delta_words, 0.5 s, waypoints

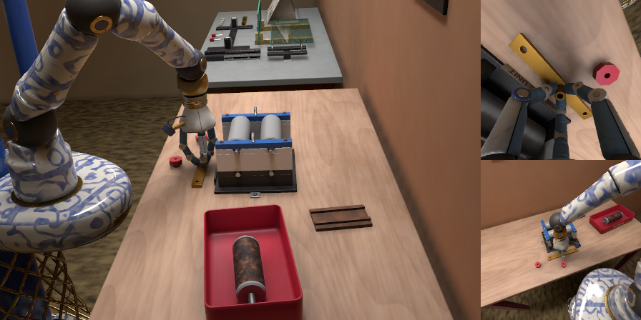R -135 602 1227, 1 100 0, -29 0 96, 11, tips 0 -14 146, 11 7 146, -11 7 147. Base. Camera 627, -3 44 90, 100 6 0

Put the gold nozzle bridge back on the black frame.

R right 1 up 53 tipaway 0 close 11t500516491i482489488m519488487 B501500500
